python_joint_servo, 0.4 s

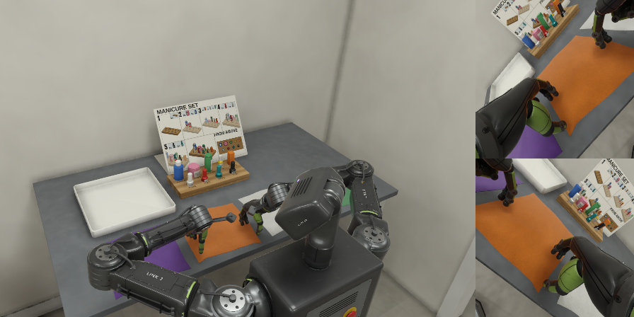R joints 98 44 -99 126 57 -75 79, 444 -110 41, -1 0 -100, 99 15 -1, 57, tips 14 11 124, 25 84 126, 5 80 126, -10 39 64, -21 39 58. L joints 95 43 -96 122 57 -70 69, 459 92 41, 1 0 -100, -95 30 -1, 56, tips 15 -11 124, 25 -82 126, 5 -81 127, -10 -41 64, -22 -39 57. Torso joints 278. Base. Camera -419 518 967, 72 -46 -51, -52 -86 5
right.servo_j([1.710, 0.769, -1.720, 2.198, 0.992, -1.310, 1.383])
right.gripper.move(0.057)
right.move_thumb(0.014, 0.011, 0.124)
right.move_index(0.025, 0.084, 0.126)
right.move_middle(0.005, 0.080, 0.126)
right.move_ring(-0.010, 0.039, 0.064)
right.move_little(-0.021, 0.039, 0.058)
left.servo_j([1.665, 0.746, -1.675, 2.128, 1.001, -1.220, 1.204])
left.gripper.move(0.056)
left.move_thumb(0.015, -0.011, 0.124)
left.move_index(0.025, -0.082, 0.126)
left.move_middle(0.005, -0.081, 0.127)
left.move_ring(-0.010, -0.041, 0.064)
left.move_little(-0.022, -0.039, 0.057)
torso.move(0.278)
base.move(0.000, 0.000, 0.000)

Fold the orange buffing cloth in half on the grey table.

right.servo_j([1.704, 0.758, -1.715, 2.109, 1.011, -1.280, 1.325])
right.gripper.move(0.063)
right.move_thumb(0.015, 0.008, 0.125)
right.move_index(0.025, 0.086, 0.126)
right.move_middle(0.006, 0.086, 0.125)
right.move_ring(-0.010, 0.040, 0.066)
right.move_little(-0.022, 0.039, 0.059)
left.servo_j([1.674, 0.707, -1.684, 2.029, 1.024, -1.192, 1.163])
left.gripper.move(0.062)
left.move_thumb(0.015, -0.008, 0.124)
left.move_index(0.024, -0.086, 0.126)
left.move_middle(0.006, -0.085, 0.126)
left.move_ring(-0.010, -0.041, 0.066)
left.move_little(-0.021, -0.039, 0.060)
torso.move(0.275)
